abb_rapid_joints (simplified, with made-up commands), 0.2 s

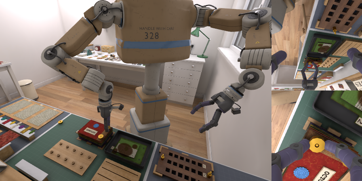R joints 22 54 -59 113 -74 -43 144, 208 -330 63, 0 0 -100, 97 -23 0, 19, tips 0 -18 146, 0 18 146. L joints 88 9 -127 67 -27 37 -38, 413 35 196, -21 -53 -82, 93 -37 0, 95, tips 0 56 146, 0 -55 147. Torso joints 670. Base. Camera 735 -343 560, -84 26 -48, 29 96 1
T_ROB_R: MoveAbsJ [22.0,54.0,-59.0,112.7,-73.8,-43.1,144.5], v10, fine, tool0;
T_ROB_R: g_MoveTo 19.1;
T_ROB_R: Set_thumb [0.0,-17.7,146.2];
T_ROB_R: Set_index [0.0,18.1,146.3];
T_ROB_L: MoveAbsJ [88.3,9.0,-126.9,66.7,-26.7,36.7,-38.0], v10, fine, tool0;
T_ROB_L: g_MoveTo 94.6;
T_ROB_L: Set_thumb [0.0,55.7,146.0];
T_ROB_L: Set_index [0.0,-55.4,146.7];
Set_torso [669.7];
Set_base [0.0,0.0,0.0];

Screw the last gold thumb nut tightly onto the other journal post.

T_ROB_R: MoveAbsJ [20.8,53.6,-57.0,112.5,-74.9,-43.1,160.1], v40, fine, tool0;
T_ROB_R: g_MoveTo 4.2;
T_ROB_R: Set_thumb [0.0,-7.3,142.1];
T_ROB_R: Set_index [0.0,3.6,141.1];
T_ROB_L: MoveAbsJ [88.3,9.0,-126.9,66.6,-26.7,36.7,-38.0], v10, fine, tool0;
T_ROB_L: g_MoveTo 95.1;
T_ROB_L: Set_thumb [0.0,55.9,146.0];
T_ROB_L: Set_index [0.0,-55.8,146.6];
